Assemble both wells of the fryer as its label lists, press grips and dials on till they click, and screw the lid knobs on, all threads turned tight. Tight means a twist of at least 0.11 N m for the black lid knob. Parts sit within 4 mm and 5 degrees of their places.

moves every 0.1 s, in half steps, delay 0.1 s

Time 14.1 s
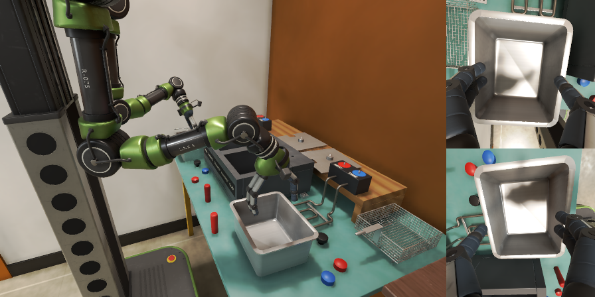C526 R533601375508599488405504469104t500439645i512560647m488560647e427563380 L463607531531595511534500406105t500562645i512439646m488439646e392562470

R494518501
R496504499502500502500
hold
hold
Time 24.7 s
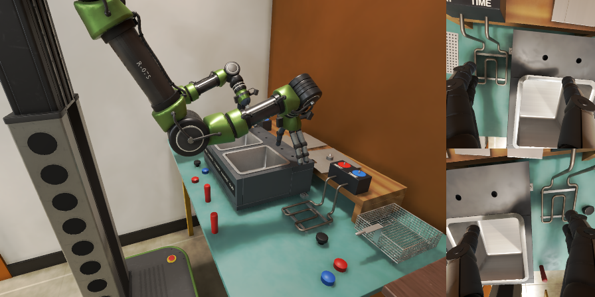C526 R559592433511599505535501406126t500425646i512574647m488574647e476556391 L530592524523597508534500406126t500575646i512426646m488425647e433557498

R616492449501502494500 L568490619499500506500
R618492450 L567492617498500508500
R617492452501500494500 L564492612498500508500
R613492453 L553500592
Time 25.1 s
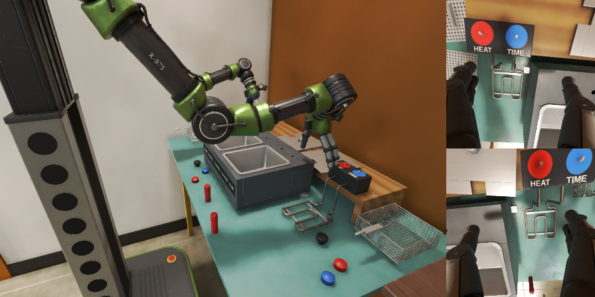C526 R580591424514599506534501406126t500425646i512574647m488574647e492547390 L543591545519598507534500406126t500575646i512426646m488425647e449545512

R605494453501500496500 L536510566499500504500
R585500462501500496500 L519516536
R559510471 L507510518
R532514484
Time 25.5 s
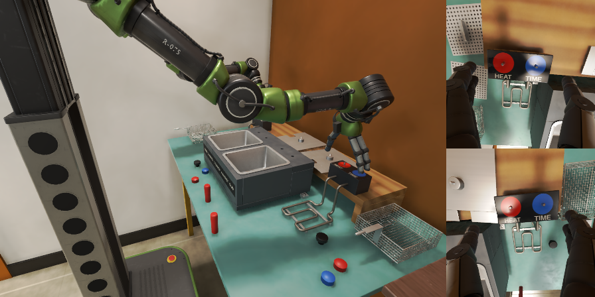C526 R598591417515599506535501406126t500425646i512574647m488574647e508533387 L549592556516599506534500406126t500575646i512426646m488425647e461531522

R512510490 L496498499
hold
hold
hold
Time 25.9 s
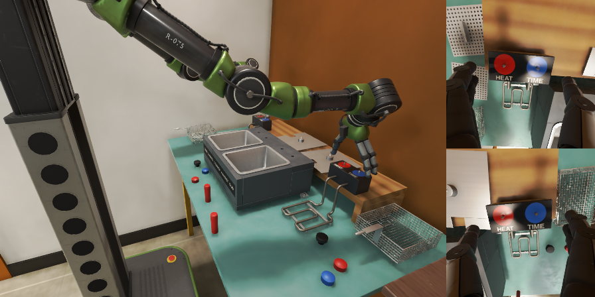C526 R601593415516599506535500406126t500425646i512574647m488574647e512528387 L549593556516598506534500406126t500575646i512426646m488425647e461530523

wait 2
R496498501
hold
R496496501
hold
L498498498
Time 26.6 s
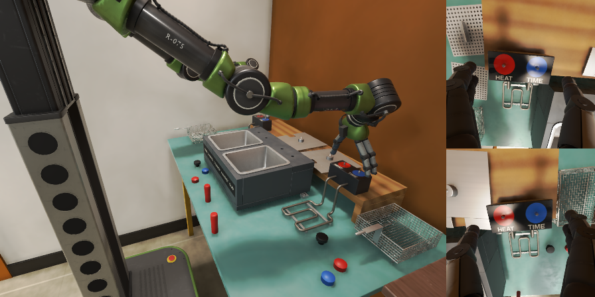C526 R601593416516599506535500406126t500425646i512574647m488574647e512528387 L549593556516599506534500406126t500575646i512426646m488425647e461531522

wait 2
R496514499 L496514499
R496532499 L496532499
R496546499 L496544499
R496548499498500498500t500504500i500496500m500496500 L496546497t500496500i500505500m500505500
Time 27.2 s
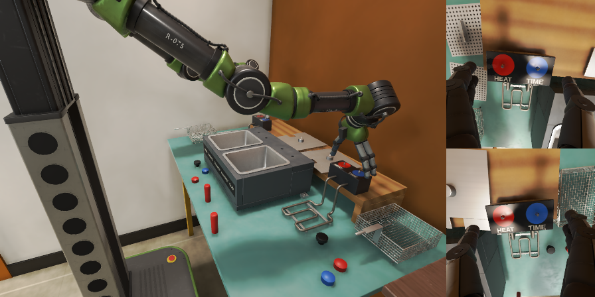C526 R601595416516599506535500406126t500425646i512574647m488574647e513528387 L549595556516599506534500406126t500575646i512426646m488425647e462530523

R496542499t500512500i500488500m500488500 L496540497500498498500t500488500i500512500m500513500
R496532499 L496532497i500512500
R496516499t500508500i500490499m500490499 L496518499t500489499i500504500m500503499
Rt500507503i500496502m500497502 L494510497t500493503i500505502m500504502
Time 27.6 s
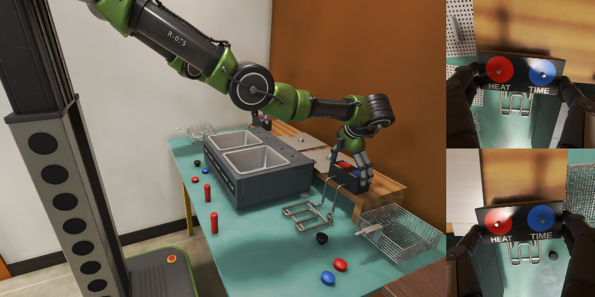C526 R601603416517598506535499406117t500432645i512566647m488566647e514525387 L550602556517598506535500406117t500568645i512434646m488433646e462529523

Rt500524505i500484504m500484504 Lt500477505i500519504m500518504
Rt500542503i500471505m500471505 Lt500461504i500533504m500533505
Rt500545501i500465503m500465503 Lt500456501i500537503m500536503
Rt500545499i500463502m500463502 Lt500455499i500538502m500538502
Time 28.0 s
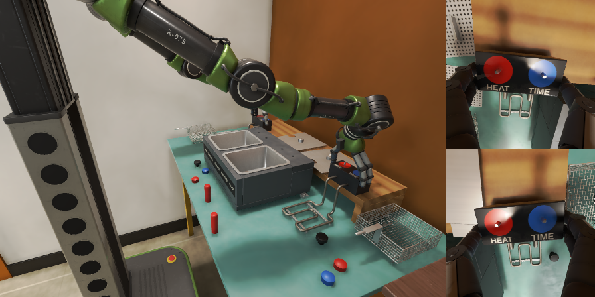C526 R601603416517598506535499406115t500434646i512566647m488566647e515524387 L549603556517598507535500406115t500566646i512433646m488433647e463529523

Ri500462502m500462502
Rt500543499 Lt500457499i500539501
R497504495
hold
hold
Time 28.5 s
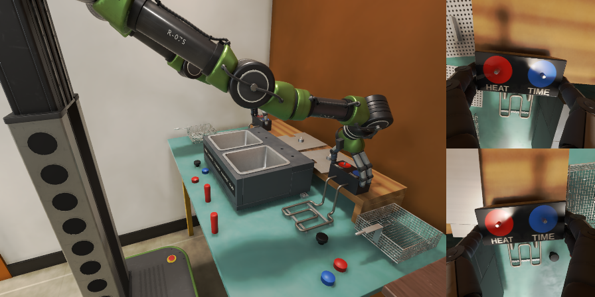C526 R601603416517598505535499406113t500436645i512567647m488567647e515525388 L549603556517598507535501406113t500564645i512433646m488433647e463529523

hold
R495478495 L496478497
R493450496 L496448497
R486408499 L497406495498500500500
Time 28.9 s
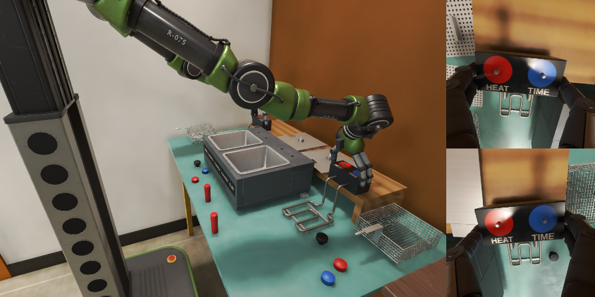C526 R601603416517598505535499406113t500436645i512566647m488566647e515525388 L549603556516598507535501406113t500564645i512433646m488433647e462529523

R473374503 L495370495
R458354506 L488350489
R449352510 L487348485
R447360522 L491356474
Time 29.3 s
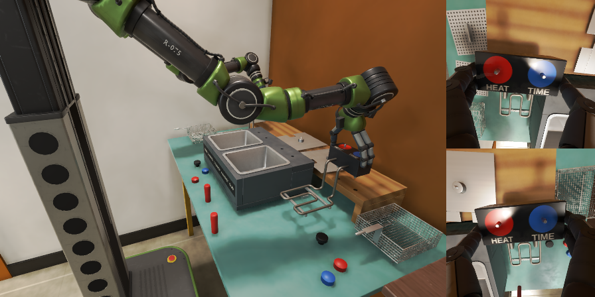C526 R597583416517598505534499406113t500436645i512566647m488566647e508533387 L549582555517598506535500406113t500564645i512433646m488433647e460533521

R442376537 L492372458500500500500
R435398563 L491398429
R427422583 L487426400
R417446600500500500500 L484458375
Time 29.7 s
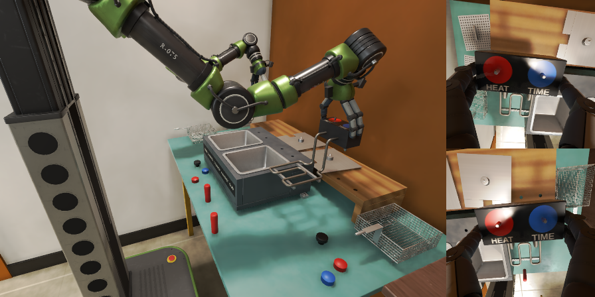C526 R589565422517598505534499406113t500436645i512566647m488566647e504537390 L548563549517598507535500406113t500564645i512433646m488433647e460533519

R412470607 L482482364
R409494609 L483502360
R410516605 L482518362500500500500
R416536596 L482534372
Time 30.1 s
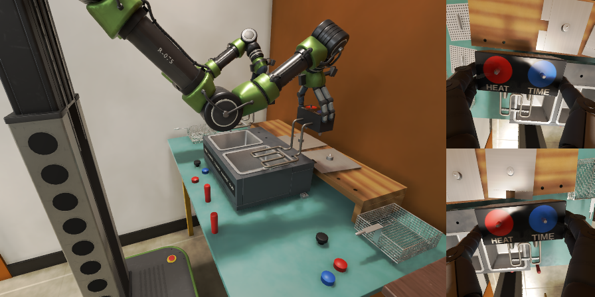C526 R575559440518598505534499406113t500436645i512566647m488566647e496542397 L545559527517598507535500406113t500564645i512433646m488433647e457541508

R425554583500500500500 L484550385
R443576560 L488574416
R462594535 L490592447
R481592515 L492592476
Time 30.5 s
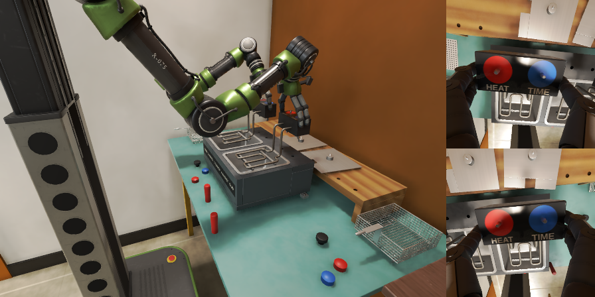C526 R562570456518598505534498406113t500436645i512566647m488566647e486548402 L543570506517598507535501406113t500564645i512433646m488433647e451548498

R491576504 L496578489
R496544501 L496546497
R496520499
L496500499
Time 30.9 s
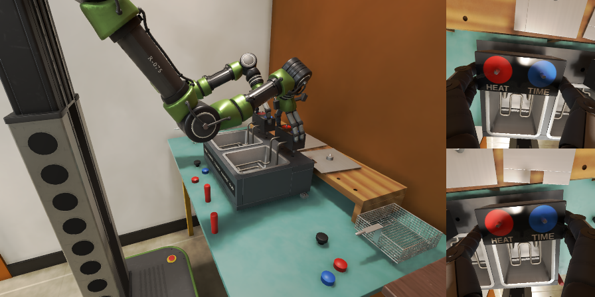C526 R560583457518598505534498406113t500436645i512566647m488566647e481551401 L543583504517598507535501406113t500564645i512433646m488433647e446551495

hold
hold
R496506499500498502500 L498508498502498502500
R494520499497498504500 L499520496501498504500
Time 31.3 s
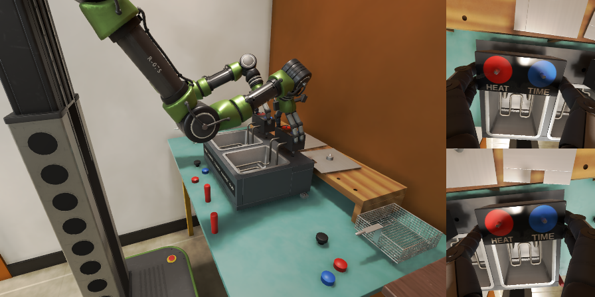C526 R560584457518598505534499406113t500436645i512566647m488566647e481551401 L543584504517598507535500406113t500564645i512433646m488433647e446552495

R494530499 L499532496
R496530499 L498532498
R496528499 L496528499
R496522499 L496522499
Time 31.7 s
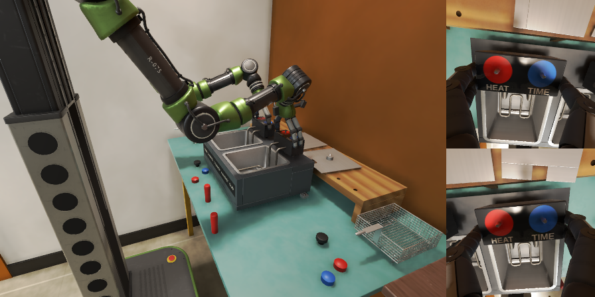C526 R560590458516599504535498406113t500436645i512566647m488566647e481551401 L543590503515599507536502407113t500564645i512433646m488433647e446552495

R496512499 L496512499
R498508500t500533502i500471503m500471503 L498508500t500468502i500530503m500529503
Rt500511502i500490502m500490502 Lt500489502i500510502m500510502
Rt500499500i500501500m500501500 Lt500501500i500499500m500499500
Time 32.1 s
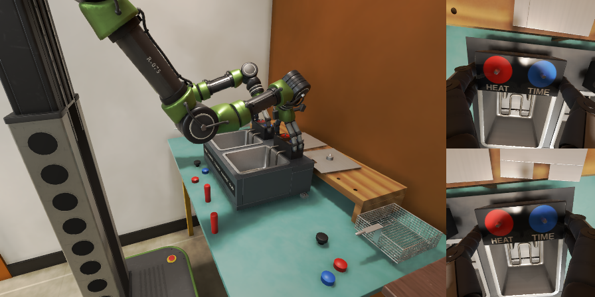C526 R560593458516599504535498406114t500436645i512567647m488567647e480552400 L543593503515599507536501407114t500564645i512433646m488433647e445552495

Rt500498500i500502500m500502500 Lt500502500i500498500m500498500
Rt500497500i500503500m500503500 Lt500502500i500497500m500497500
Rt500497501i500503501m500503501 Lt500503501i500497501m500497501
Rt500491500i500504500m500504500 Lt500509501i500495501m500496501
Rt500493500 Lt500508500
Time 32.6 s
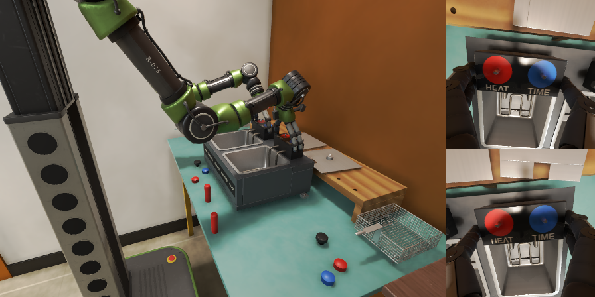C526 R560593458516599504535498406121t500432645i512570646m488570646e480551401 L543593503515599507536501407121t500568645i512430646m488429646e445552495

Rt500496500 Lt500504500i500499500m500499500
hold
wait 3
R498496498
L498496500
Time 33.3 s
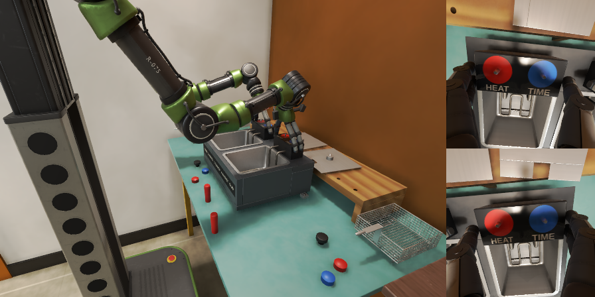C526 R560593458516599504535498406126t500424645i512573646m488573647e480551401 L543593503515599507536502407126t500576646i512426646m488426647e445552495

hold
R498498500
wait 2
R498478500 L496476499
R496456499t500505500i500495500m500496500 L494452501t500495500i500505500m500504500
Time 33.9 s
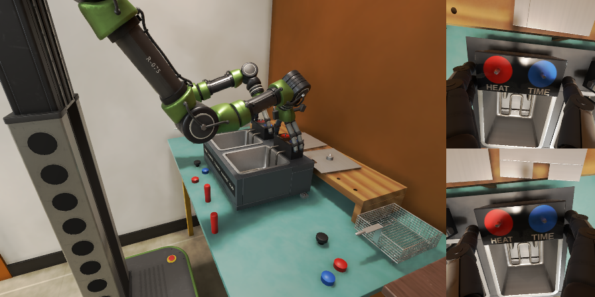C526 R560593457516599504535498406126t500424645i512573646m488573647e480551401 L543593504515599507536502407126t500575646i512426646m488426647e445552495

R498428500t500512500i500487500m500488500 L481440513t500488500i500513500m500512500
R498414500t500512500i500488500m500488500 L464448528502502500500i500512500
R498416500t500511500i500489500m500489500 L439466549506502503500t500490499i500512500m500510499
R496430499t500511500i500488500m500489500 L420482566507504504500t500490499i500512500m500510499
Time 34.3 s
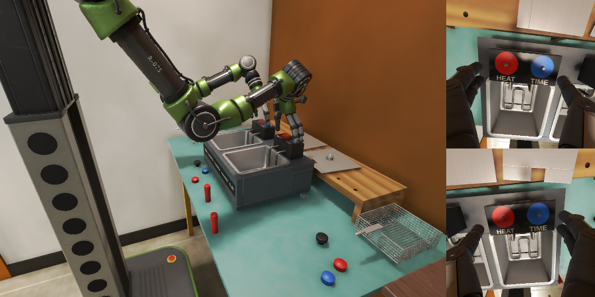C526 R560583457516599504535498406111t500435646i512562647m488563647e482550401 L541585505515599508536502407111t500565646i512437647m488436647e445552496

R498456500t500511500i500488500m500489500 L407504580507502504500t500489500i500512500m500511500
R498478500t500511500i500488500m500489500 L402524583508502502500t500488500i500512500m500512500
Rt500511500i500490500m500489500 L402538585508502502500t500488500i500512500m500512500
Rt500509500i500495500m500495500 L404544583509504504500t500489500i500512500m500512500
